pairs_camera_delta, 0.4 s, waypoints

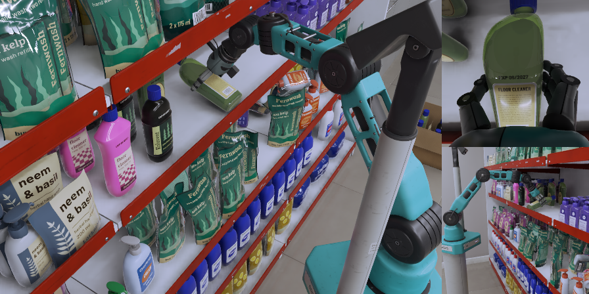R -47 -195 1364, -50 42 76, 53 -54 65, 79, tips 0 -49 122, 19 46 123, 0 45 123, -19 44 123. Camera 1188, 0 -77 -64

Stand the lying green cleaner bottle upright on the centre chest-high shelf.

position x=-7 y=-9 z=-37 rotation rx=+7.9 ry=-6.7 rz=+9.0 grip=-14 thumb thumb_x=+0 thumb_y=+34 thumb_z=-4 index index_x=+0 index_y=-19 index_z=-1 middle middle_x=+0 middle_y=-19 middle_z=-1 ring ring_x=+0 ring_y=-18 ring_z=-1
